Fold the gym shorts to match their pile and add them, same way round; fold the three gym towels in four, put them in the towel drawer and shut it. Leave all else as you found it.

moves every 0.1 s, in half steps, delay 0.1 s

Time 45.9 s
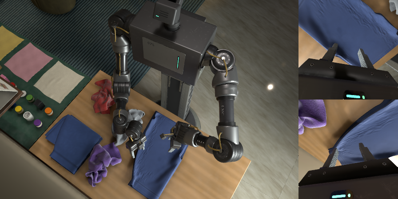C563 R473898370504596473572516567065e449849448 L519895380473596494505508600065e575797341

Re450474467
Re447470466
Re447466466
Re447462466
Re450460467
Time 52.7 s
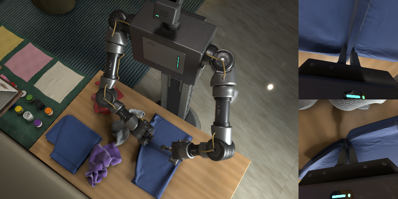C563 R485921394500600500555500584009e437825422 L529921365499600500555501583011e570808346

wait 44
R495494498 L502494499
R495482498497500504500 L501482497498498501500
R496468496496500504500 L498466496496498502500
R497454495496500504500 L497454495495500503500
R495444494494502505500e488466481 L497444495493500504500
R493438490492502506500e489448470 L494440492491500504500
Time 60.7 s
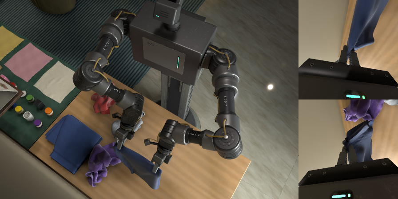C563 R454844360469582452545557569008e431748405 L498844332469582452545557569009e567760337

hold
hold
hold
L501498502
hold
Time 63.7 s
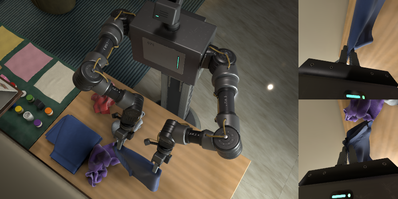C563 R454844360469582452545557569008e431748405 L497844332469582452545557569009e566760337

hold
hold
hold
R496490497 L498490496
R493482495 L498482492e501480502
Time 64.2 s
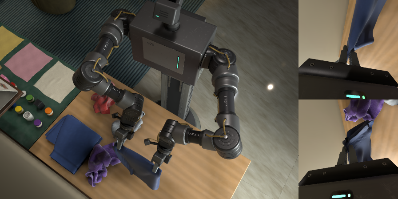C563 R454844360469582452545557569008e431747405 L497844332469582452545557569009e566759337

R490478494 L497478490
R491478496 L496478491
R490478494 L496476488
R490480494 L497478490
R492488497 L501486493
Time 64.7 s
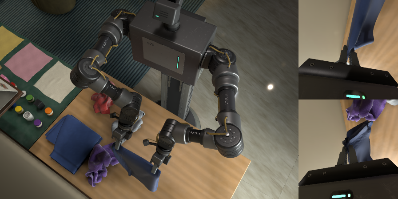C563 R452839358469582452545557569008e429744407 L496839329469582452545557569009e567755338

hold
hold
L502500499
R497500504501502502500
hold
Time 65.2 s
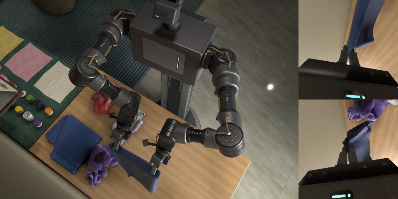C563 R451838358469582452545557569008e428743407 L496838329469582452545557569009e567754338

B501500494
R496498502 B505500482
B509500466
R489502501 B513499451
R485504502 L492502498 B515499440
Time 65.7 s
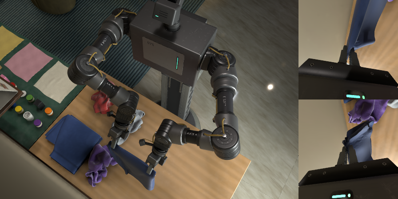C563 R440837362464582455551557564008e421743413 L482837329464582455551557564009e553754332

B518499432
R492500506 L497500502 B519499430
B519499430
B517499434
B515499442
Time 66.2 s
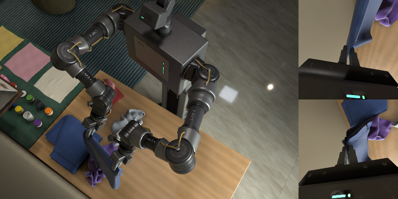C563 R409838378455582465564557551008e402743434 L442838336456582464564557551009e509754322

B512499455
L507498498 B509500468
R504498501 B504500484
L511498496
R507498501
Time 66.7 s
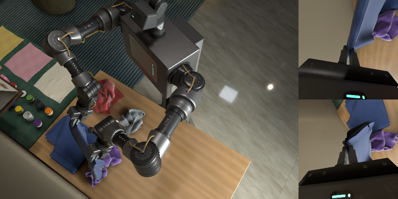C563 R395838389451582470570557542008e396743444 L422838344452582470570557542009e491754321

hold
hold
hold
hold
hold
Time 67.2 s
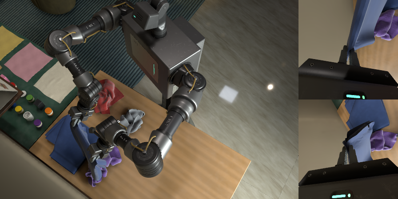C563 R396838389451582470570557542008e396743443 L423838343451582470570557543009e492754321

hold
R503498500500500500500 L503498500
hold
hold
L499500502500500500500
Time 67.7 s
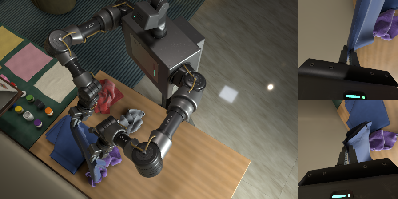C563 R396838389451582470570557543008e396743444 L423838343451582470570557543009e492754321

hold
R494498501499500502500 L499498502
R487498500498498503500 L492498501499498502500
R473498499499496504500 L482498504498496503500
R463500499499494504500 L474498505496494505500
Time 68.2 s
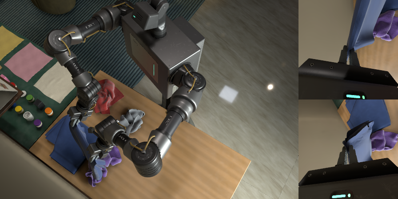C563 R393837389450581469569559543008e395744445 L421838344451581469569558543009e490755322

R453500499496492505500 L468500505496492505500
R451500498496490505500 L466500504495490506500
R450498496495490506500 L465498506495490506500
R451498498495492506500 L468498505495492506500
R452498496496492505500 L468498505496492505500
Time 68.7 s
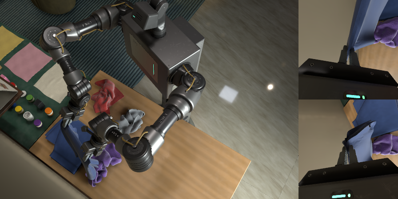C563 R382838388450578463563562546008e388745453 L413838345450578463563562546009e481756328

R451498495496490505500e477500533 L466500504496490505500
R448500495495490506500 L464500505495490506500
R450500496495492506500 L465500506494492505500
R450500496496492505500 L465500506495492504500
R451498495495490506500e472520539 L465500506496490505500
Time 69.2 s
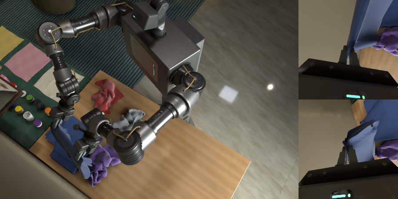C563 R368838386450574456556567549008e382747461 L403838346450574456556567549009e472758335

R454500494495490506500e470532542 L465500506495490506500
R451502495495490506500 L465502506495490506500
R451504495495490504500 L465504506494490505500
R451504495495490504500 L467504507495492504500
R451504495494492505500e483524532 L467506507495492504500
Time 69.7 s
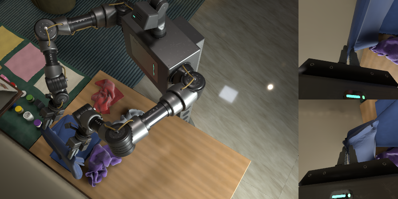C563 R356839385451571449549570551008e376753471 L394839348451571449549571551008e463761344

R454506494495492506500e483534535 L467506507496492505500
R454508494495490506500 L465508506495490506500
R452508493495490504500 L465508506494490505500
R454512494495492504500 L467512507495492504500
R454514494494492505500 L467512507495492504500
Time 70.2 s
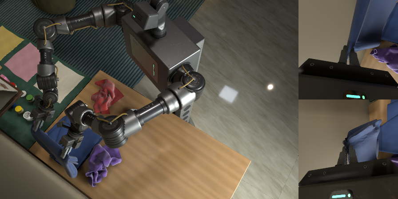C563 R344841383453567443543574552008e372761477 L385841349453567442543574551008e456765354

R455514493494492505500 L466514504495492504500
R455516493495492504500e495540516 L468518505494492505500
R461518495495492504500e495540514 L471518505496492505500
R465516496496492505500e498534509 L472516506496492505500
R472512496496494505500e500520500 L479514504
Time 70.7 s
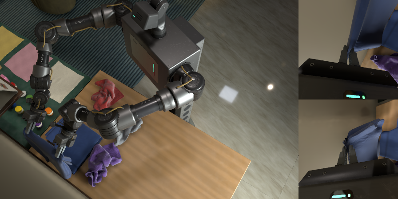C563 R332847382455563436536578552008e371770480 L376847351455563436536578552008e451772366

R480508497e501514498 L486508502496496502500e488510529
R491506498499498502500e501508498 L494506501
Re500502500
hold
L503498500
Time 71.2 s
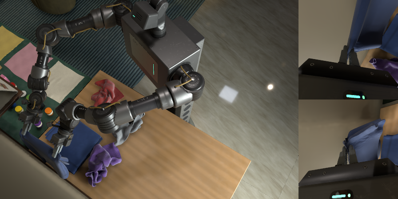C563 R329848381456562435534579551008e371772479 L373848352456562435535579551008e449774370

hold
hold
hold
hold
hold
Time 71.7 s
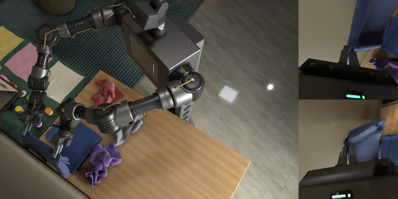C563 R329848381456561435534579551008e371772479 L373848352456562435535579551008e449774370

hold
hold
hold
hold
hold
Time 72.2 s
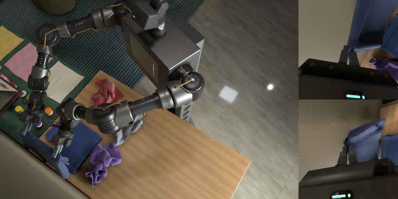C563 R329848381456561435534579551008e371772479 L373848352456562435535579551008e449774370

hold
hold
hold
hold
hold
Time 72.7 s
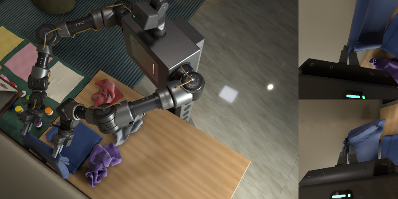C563 R329848381456561435534579551008e371772479 L373848352456562435535579551008e449774370

hold
hold
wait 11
R499506502 L502506501
R499514502 L502514501
R500524503 L502524501
